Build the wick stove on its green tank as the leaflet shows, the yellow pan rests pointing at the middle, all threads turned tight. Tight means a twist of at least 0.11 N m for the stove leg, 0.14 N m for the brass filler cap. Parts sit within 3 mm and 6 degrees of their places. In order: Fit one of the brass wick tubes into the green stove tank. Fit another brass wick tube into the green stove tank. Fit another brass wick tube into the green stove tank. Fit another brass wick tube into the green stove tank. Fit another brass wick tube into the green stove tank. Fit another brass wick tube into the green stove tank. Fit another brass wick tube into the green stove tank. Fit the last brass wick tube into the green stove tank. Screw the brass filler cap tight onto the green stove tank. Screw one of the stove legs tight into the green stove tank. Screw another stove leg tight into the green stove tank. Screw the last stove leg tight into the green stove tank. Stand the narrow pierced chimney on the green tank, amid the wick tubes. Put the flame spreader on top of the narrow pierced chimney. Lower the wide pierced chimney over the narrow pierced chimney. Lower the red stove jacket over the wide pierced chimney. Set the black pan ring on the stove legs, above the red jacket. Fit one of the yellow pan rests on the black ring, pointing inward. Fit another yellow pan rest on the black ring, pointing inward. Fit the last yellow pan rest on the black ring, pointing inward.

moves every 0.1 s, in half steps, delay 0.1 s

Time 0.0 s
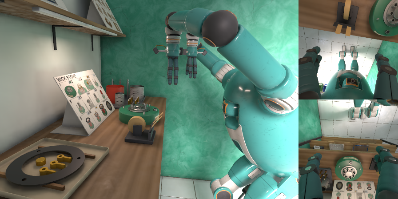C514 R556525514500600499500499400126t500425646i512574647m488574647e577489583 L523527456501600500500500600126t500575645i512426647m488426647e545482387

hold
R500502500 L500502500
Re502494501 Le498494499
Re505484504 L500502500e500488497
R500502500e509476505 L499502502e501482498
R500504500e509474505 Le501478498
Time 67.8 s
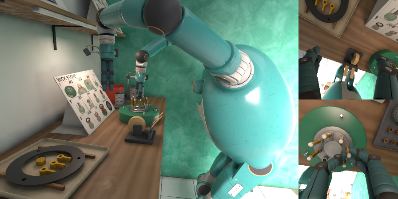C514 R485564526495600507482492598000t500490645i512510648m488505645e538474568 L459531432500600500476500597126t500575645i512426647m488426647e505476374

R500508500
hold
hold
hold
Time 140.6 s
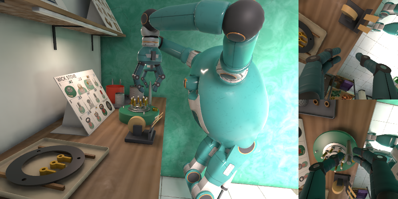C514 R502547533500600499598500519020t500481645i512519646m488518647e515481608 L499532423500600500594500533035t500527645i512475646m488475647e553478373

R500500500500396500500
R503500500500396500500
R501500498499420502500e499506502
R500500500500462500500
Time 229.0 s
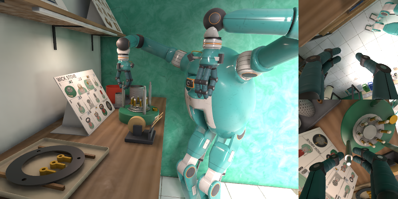C514 R463547520500600499587499450020t500481645i512518646m488518646e480481594 L550532411500600500567500574035t500527645i512475646m488475647e621479392

R498500499500394500500e498504499
R500500497500394500500
R501500498500394500500
R500500500500396500500
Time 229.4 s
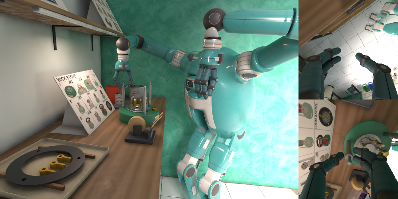C514 R463547520500600499593500537020t500481645i512518646m488518646e479483594 L550532411500600500567500574035t500527645i512475646m488475647e621479392

R500500500500396500500e500500500
R500500500500402500500
R501500498500440500500
R500502500500480500500
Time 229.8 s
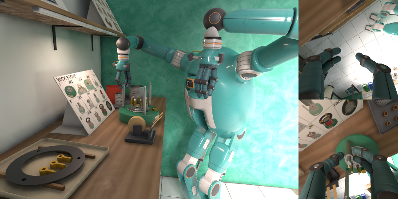C514 R463547520500600499553500585020t500481645i512518646m488518646e479483594 L550532411500600500567500574035t500527645i512475646m488475647e621479392

hold
hold
Rt500504500i500497500m500497500
Rt500505500i500496500m500496500
Rt500505500
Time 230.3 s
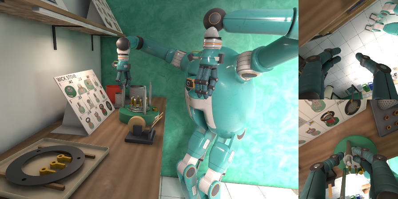C514 R463547520500600499550501587016t500484645i512517646m488517646e479484594 L550532411500600500567500574035t500527645i512475646m488475647e621479392

Rt500505500i500496500m500496500
Rt500499500i500496500m500496500
Rt500499500i500496501m500496501
Ri500496500m500501500
Rt500502499i500500499m500499500
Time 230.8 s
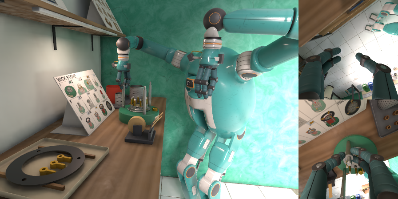C514 R463547520500600499550501587011t500484646i512512647m488513647e479484594 L550532411500600500567500574035t500527645i512475646m488475647e621479392

Rt500512496i500494497m500493497
Rt500518492i500489495m500487495
R500500500500506500500t500518492i500488495m500487494
R502498501500544500500i500488495m500487494
R502498501500584500500t500517492m500487494
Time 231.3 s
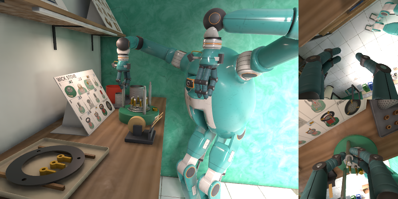C514 R463548520500600499555501583007t500487645i512511646m488512646e479484594 L549532411500600500567500574035t500527645i512475646m488475647e621479392

R502498501500602500500i500488495e503492500
R502498501500604500500t500520490i500486494m500485494
R502498501500604500500t500522489i500485493m500484493
R502500501500606500500t500523488i500484493m500483492e504488498
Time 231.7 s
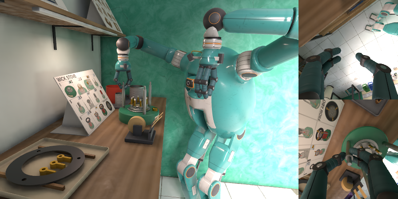C514 R463548520500600499595500532006t500487645i512510646m488511646e479483594 L549532411500600500567500574035t500527645i512475646m488475647e621479392

R502500501500606500500
R503498500500604500500
R503498500500604500500
R503500500500606500500e503492500
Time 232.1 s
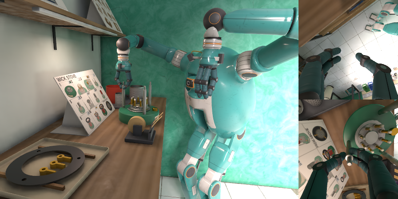C514 R463548520500600499584499445006t500487645i512510646m488511646e480481594 L549532411500600500567500574035t500527645i512475646m488475647e621479392

R503500500500604500500
R501498498500604500500
R501500498500604500500e502492497
R501500498500606500500
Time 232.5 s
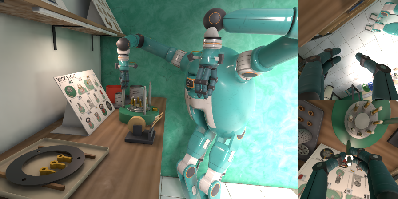C514 R463548520500600499519499402006t500487645i512510646m488511646e480479594 L550532411500600500567500574035t500527645i512475646m488475647e621479392

R501498498500606500500
R501500498500604500500e502492497
R500500497500606500500
R500500497500606500500
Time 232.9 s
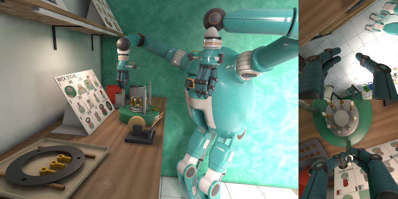C514 R464548520500600499451499413006t500487645i512510646m488511646e481478594 L550532411500600500567500574035t500527645i512475646m488475647e621479392

R500500497500604500500e504488498
R500500497500604500500
R500500497500606500500
R498500499500606500500
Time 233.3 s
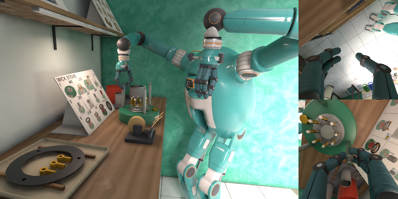C514 R464548520500600499401500484006t500487645i512510646m488511646e481476593 L550532411500600500567500574035t500527645i512475646m488475647e621479392

R498500499501604498500e504488495
R498500499501604498500
R500500500502606501500
R500500500502604501500
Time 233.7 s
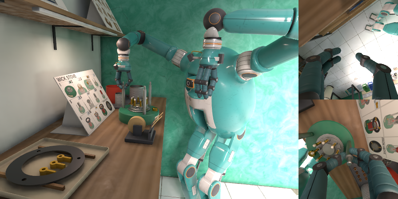C514 R464548520501600499420501560006t500488645i512510646m488511646e482475592 L550532411500600500567500574035t500527645i512475646m488475647e621479392

R500500500501604498500e504488495
R500500500501598498500
R500500500500562500500
hold
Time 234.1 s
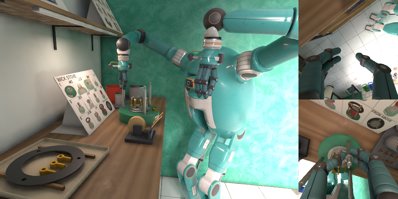C514 R463548519501600499475501597006t500488645i512510646m488511646e482473591 L549532411500600500567500574035t500527645i512475646m488475647e621479392

Rt500520490i500486494m500485494
R502500501500500500500t500517492i500489495m500487495
Rt500516493i500490496m500488496
Rt500513494i500491496m500490496
Rt500505498i500497499m500496499
Rt500499500i500501500m500501500
Rt500498500i500502500m500502500
Rt500497500i500503500m500503500
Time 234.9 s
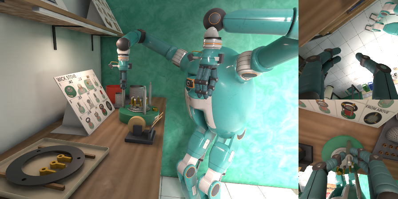C514 R463548519500600499484501599008t500486645i512511646m488512647e482473591 L549532411500600500567500574035t500527645i512475646m488475647e621479392

Rt500496500i500504500m500504500
Rt500496500i500506500m500505500
Ri500506500
Ri500504501
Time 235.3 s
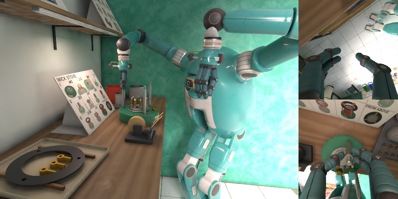C514 R464548520500600499484501599018t500481645i512516646m488517646e482473592 L550532411500600500567500574035t500527645i512475646m488475647e621479392

Ri500501501
R500500500500492500500
R500500500500456500500
R500500500500416500500e499504502
